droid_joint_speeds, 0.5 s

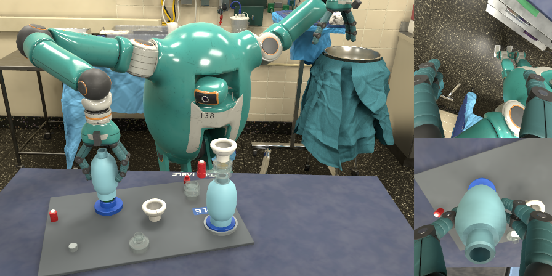R joints 100 104 -91 110 -76 80 138, 392 -442 112, 1 1 -100, 39 92 1, 57, tips 0 -40 146, 12 34 147, -12 33 147. L joints 40 122 13 111 -42 112 -51, 257 357 360, 0 -1 -100, 0 -100 1, 126, tips 0 75 145, 12 -74 147, -12 -74 147. Torso joints 467. Base. Camera 1297 -594 647, -81 39 -44, 43 91 1

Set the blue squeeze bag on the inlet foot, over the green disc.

[-0.04, -0.01, -0.02, 0.01, -0.02, -0.05, 0.01, 0.67, 0.000, 0.000, 0.000, 0.000, 0.000, 0.000, 0.000, 0.000, 0.000, 0.00, 0.00, 0.00, 0.00, 0.00, 0.00, 0.00, 0.00, 0.000, 0.000, 0.000, 0.000, 0.000, 0.000, 0.000, 0.000, 0.000, 0.000, 0.000, 0.000, 0.000]
